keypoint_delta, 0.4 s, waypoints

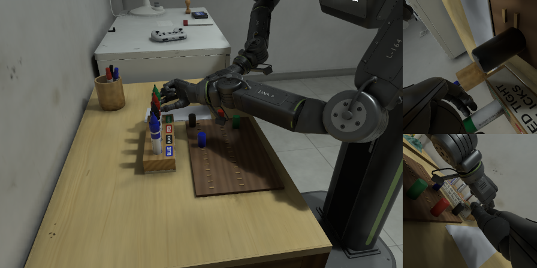R 56 414 854, -33 91 -24, -71 -41 -57, 25, tips 48 86 63, 22 120 82, 4 127 87, -14 118 86, -34 101 74. L -119 362 711, -90 24 -36, 37 1 -93, 30, tips 12 -18 104, 20 -60 106, 5 -61 106, -8 -34 55, -17 -33 50. Base. Camera 1195, -1 54 84, 100 1 0

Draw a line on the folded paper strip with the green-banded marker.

R495536500507502501501498496t499501500i500500499m500501499r499504496l500502498 L499502499493500516505500485t500493500i500510500m500510500l499500499 B500500500
